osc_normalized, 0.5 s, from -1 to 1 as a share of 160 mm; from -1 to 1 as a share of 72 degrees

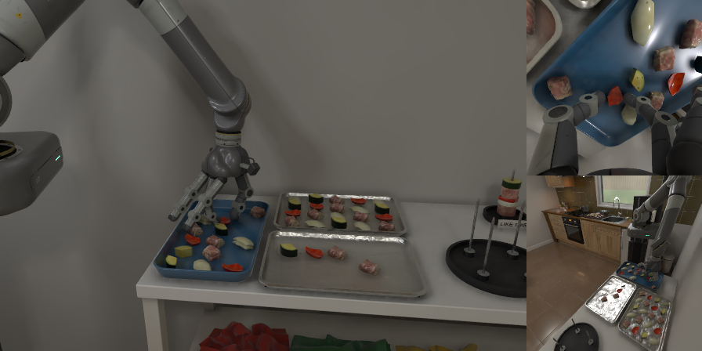R 510 147 30, -8 -4 -100, -84 -53 9, 30, tips 0 -28 176, 30 124 157, 0 26 178, -30 124 157. Base. Camera 455 -828 491, 14 93 -35, 99 -15 -1

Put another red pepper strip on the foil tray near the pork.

[0.000, 0.000, 0.000, 0.000, 0.000, 0.000, 0.81, 0.000, 0.053, 0.002, 0.000, 0.000, 0.000, 0.000, -0.053, 0.002, 0.000, 0.000, 0.000, 0.000, 0.000, 0.000]
